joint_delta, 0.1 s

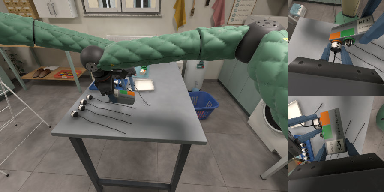R joints 106 1 -94 105 -95 91 -6, 606 263 161, 34 -7 -94, -89 -34 -30, 55. L joints -57 135 49 102 149 -80 45, 685 216 150, -52 -37 -77, -25 93 -28, 31. Torso joints 546. Camera 151 22 502, 80 17 -57, 21 -98 0

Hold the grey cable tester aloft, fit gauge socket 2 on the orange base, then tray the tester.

R505501495502478494482490 L500518491499502476513470
